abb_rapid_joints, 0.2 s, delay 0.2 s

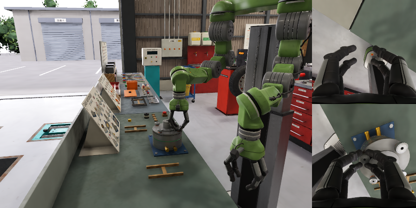R joints -19 -23 84 36 140 118 -163, 464 -67 122, 0 0 -100, 78 -62 0, 6, tips 18 -11 147, 18 11 147, -18 8 146, -18 -12 147. L joints 20 -3 62 36 141 117 -139, 514 355 100, -1 0 -100, 18 -98 0, 37, tips 19 27 146, 18 -26 147, -18 -26 147, -18 27 146. Torso joints 848. Base. Camera 1040 718 519, -48 -83 -28, -87 50 -1
T_ROB_R: MoveAbsJ [-18.8,-23.2,83.5,35.7,139.9,118.4,-162.9], vmax, fine, tool0;
T_ROB_R: g_MoveTo 6.3;
T_ROB_R: Set_thumb [18.0,-10.9,146.9];
T_ROB_R: Set_index [18.4,11.4,146.8];
T_ROB_R: Set_middle [-18.4,7.9,145.6];
T_ROB_R: Set_ring [-18.4,-11.6,146.7];
T_ROB_L: MoveAbsJ [19.9,-2.9,62.1,36.0,140.6,117.4,-139.1], vmax, fine, tool0;
T_ROB_L: g_MoveTo 37.2;
T_ROB_L: Set_thumb [18.6,27.0,146.4];
T_ROB_L: Set_index [18.4,-26.3,146.7];
T_ROB_L: Set_middle [-18.4,-26.5,146.5];
T_ROB_L: Set_ring [-18.4,26.7,146.3];
Set_torso [847.5];
Set_base [0.0,0.0,0.0];

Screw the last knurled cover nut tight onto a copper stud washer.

T_ROB_R: MoveAbsJ [-18.6,-23.1,83.4,35.7,140.1,118.4,-162.7], vmax, fine, tool0;
T_ROB_R: g_MoveTo 0.0;
T_ROB_R: Set_thumb [18.0,-4.0,147.0];
T_ROB_R: Set_index [18.4,4.0,147.0];
T_ROB_R: Set_middle [-18.4,4.9,146.9];
T_ROB_R: Set_ring [-18.4,-4.3,146.9];
T_ROB_L: MoveAbsJ [19.9,-3.0,62.1,36.0,140.6,117.4,-139.1], vmax, fine, tool0;
T_ROB_L: g_MoveTo 37.5;
T_ROB_L: Set_thumb [18.7,26.8,146.4];
T_ROB_L: Set_index [18.4,-26.9,146.5];
T_ROB_L: Set_middle [-18.4,-26.6,146.5];
T_ROB_L: Set_ring [-18.4,26.8,146.2];
Set_base [-0.1,0.1,0.0];
